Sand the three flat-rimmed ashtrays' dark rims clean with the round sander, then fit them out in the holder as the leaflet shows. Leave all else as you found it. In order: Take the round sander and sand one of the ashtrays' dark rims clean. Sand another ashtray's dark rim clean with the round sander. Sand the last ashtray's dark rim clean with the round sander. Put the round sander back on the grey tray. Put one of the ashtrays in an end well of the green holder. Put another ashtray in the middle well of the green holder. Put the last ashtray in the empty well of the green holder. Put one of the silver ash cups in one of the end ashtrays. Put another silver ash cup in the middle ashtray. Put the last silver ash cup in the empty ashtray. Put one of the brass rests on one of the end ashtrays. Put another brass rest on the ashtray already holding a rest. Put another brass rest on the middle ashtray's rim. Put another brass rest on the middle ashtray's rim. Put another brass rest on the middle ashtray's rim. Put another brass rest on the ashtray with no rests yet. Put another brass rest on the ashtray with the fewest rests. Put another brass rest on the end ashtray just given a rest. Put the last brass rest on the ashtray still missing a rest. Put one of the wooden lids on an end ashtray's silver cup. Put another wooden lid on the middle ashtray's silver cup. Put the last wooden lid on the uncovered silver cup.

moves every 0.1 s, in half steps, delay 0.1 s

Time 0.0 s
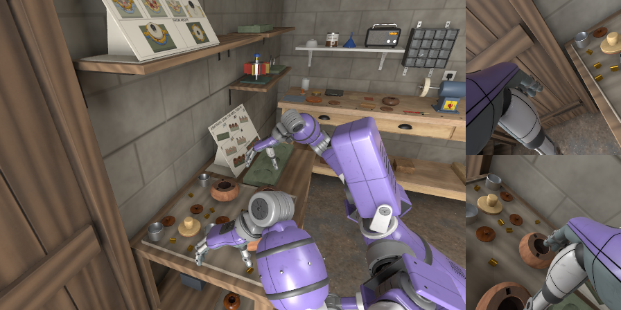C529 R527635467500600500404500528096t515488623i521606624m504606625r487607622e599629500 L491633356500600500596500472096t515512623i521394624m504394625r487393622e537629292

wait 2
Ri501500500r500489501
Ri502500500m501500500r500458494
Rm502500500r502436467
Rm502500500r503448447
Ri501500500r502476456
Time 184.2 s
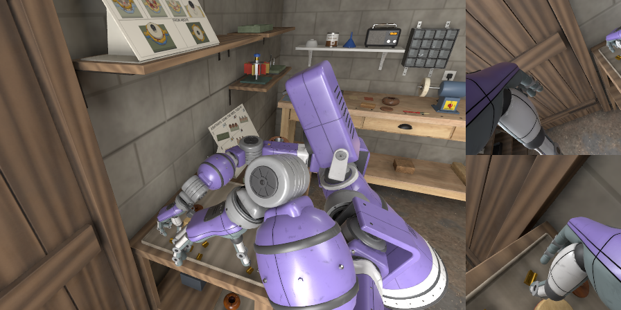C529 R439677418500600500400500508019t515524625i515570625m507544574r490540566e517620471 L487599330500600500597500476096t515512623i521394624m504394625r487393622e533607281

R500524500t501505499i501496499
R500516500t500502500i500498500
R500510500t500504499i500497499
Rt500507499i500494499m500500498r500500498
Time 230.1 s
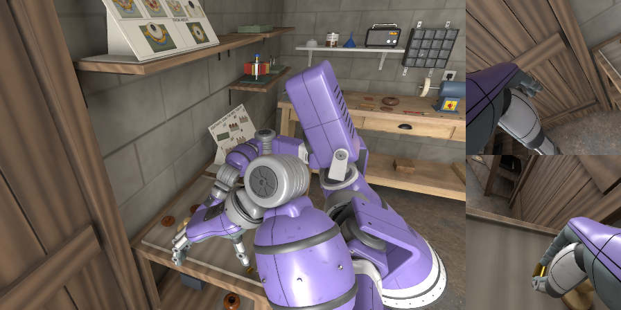C529 R476675423499600500418499442007t515531624i515563625m507545563r490542556e535624499 L487598330500600500597500476096t515512623i521394624m504394625r487393622e533607281

R549482591501538499500e574486560
R549482591501538499500
R550482589501538499500
R551480594501540499500
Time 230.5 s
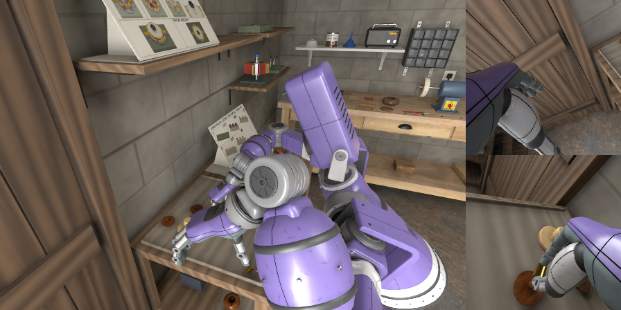C529 R485672440500600500407499464007t515531624i515563625m507545563r490542556e550622512 L487599330500600500597500476096t515512623i521394624m504394625r487393622e532608282

R550480592501538499500
R549480591500538500500
R550482589499538499500e589486522
R551482591500538497500e590484516
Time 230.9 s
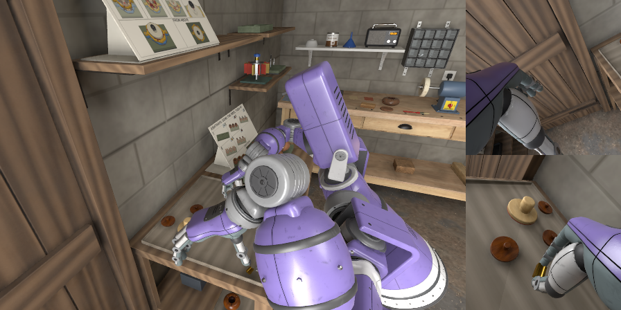C529 R497667462499600500400499495007t515531624i515563625m507545563r490542556e569620520 L487598330500600500597500476096t515512623i521394624m504394625r487393622e532608282

R550480592501538499500
R547482589501538499500
R549482591501540499500
R550482589500538500500
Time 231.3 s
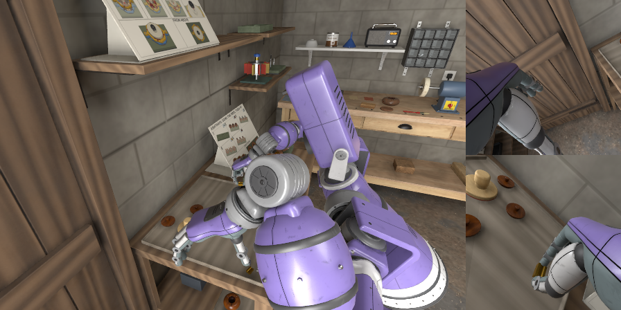C529 R506664478499600500402500519007t515531624i515563625m507545563r490542556e589618523 L487599330500600500597500476096t515512623i521394624m504394625r487393622e533607281

R550480589500538500500
R549480591500538497500
R549480591501538499500
R550482592501538499500
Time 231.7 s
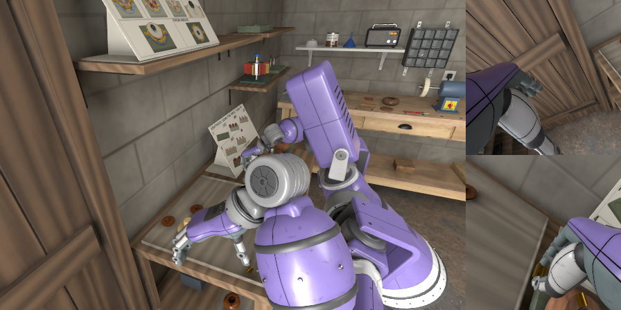C529 R518659500500600499413500549007t515531624i515563625m507545563r490542556e606618521 L487598330500600500597500476096t515512623i521394624m504394625r487393622e533607281

R549486591500538500500e556506485
R550490592500540500500
R550496592501540499500
R549500588501538499500
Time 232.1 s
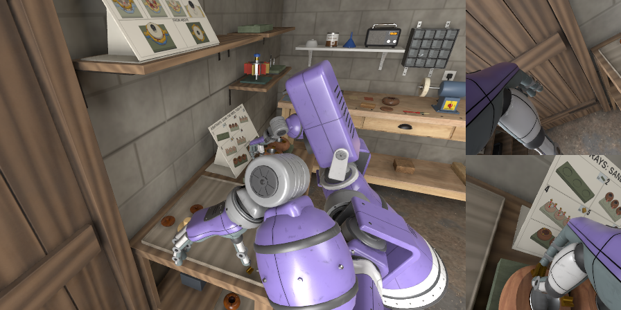C529 R529656519499600499430500572007t515531624i515563625m507545563r490542556e619618517 L487598330500600500597500476096t515512623i521394624m504394625r487393622e533607281

R551500591501538499500
R550500589500538500500e522506489
R547500589500538500500
R547500589501538499500
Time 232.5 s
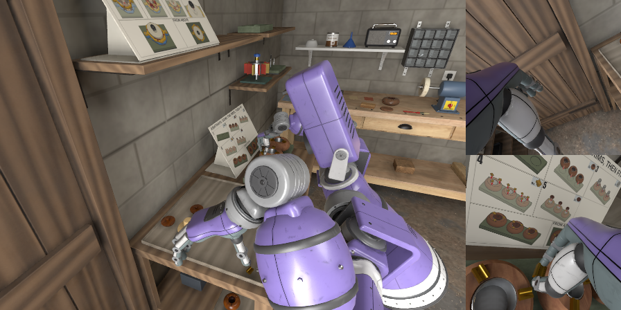C529 R539656538500600499453501588007t515531624i515563625m507545563r490542556e626619514 L487599330500600500597500476096t515512623i521394624m504394625r487393622e533607281

R551500591501538499500
R551500591501538499500
R549500591503538500500e499502501
R547500589503538500500e491506505
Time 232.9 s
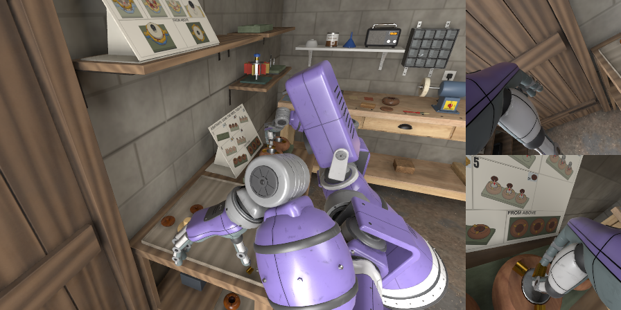C529 R550656557500600499479501598007t515531624i515563625m507545563r490542556e628618513 L487598330500600500597500476096t515512623i521394624m504394625r487393622e533607281

R549500591500538500500
R549500591500540500500
R550500592501540499500
R549500591501538499500
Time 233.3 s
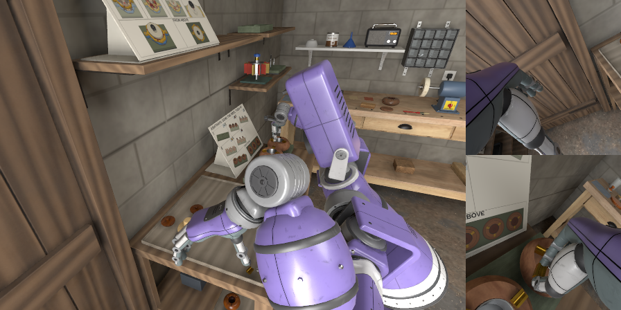C529 R561657577500600499508501600007t515531624i515563625m507545563r490542556e625618514 L487598330500600500597500476096t515512623i521394624m504394625r487393622e533607281

R547506589503538500500
R546510588503538500500
R537510569501528499500
R524510545501520499500
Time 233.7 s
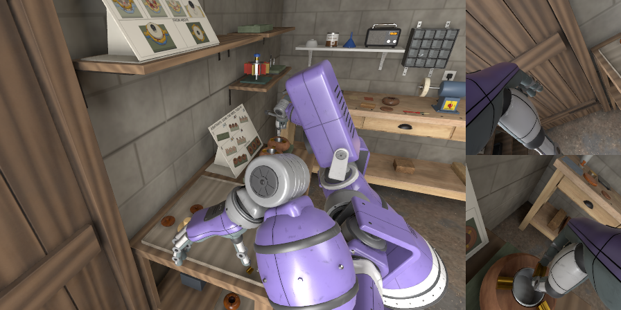C529 R571658595500600499534501594007t515531624i515563625m507545563r490542556e617617518 L487598330500600500597500476096t515512623i521394624m504394625r487393622e533607281

R513510526503512500500
R504508513
R501504504
R500502500
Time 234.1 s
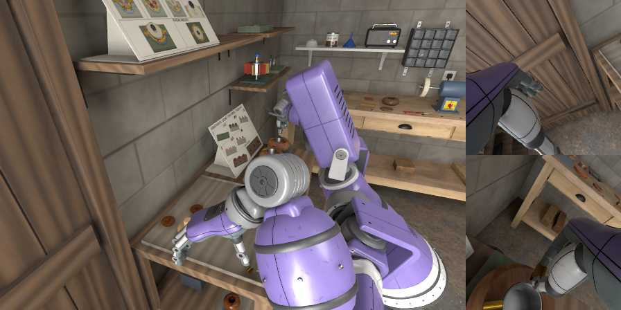C529 R573660600500600500541501591007t515531624i515563625m507545563r490542556e612617519 L487598330500600500597500476096t515512623i521394624m504394625r487393622e533607281

hold
hold
R501502499503502500500
R504506496
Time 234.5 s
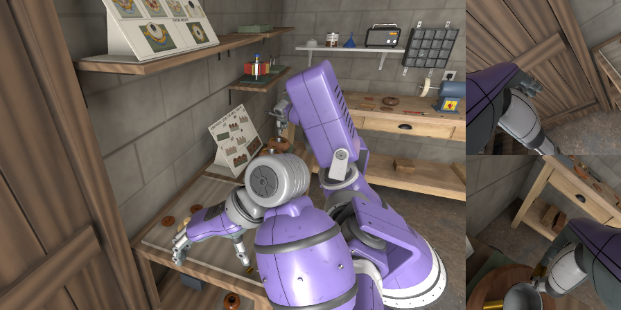C529 R573660600500600500541500591007t515531624i515563625m507545563r490542556e613617519 L487598330500600500597500476096t515512623i521394624m504394625r487393622e533607281

R504510496
R501514499
R499514501
R499510501
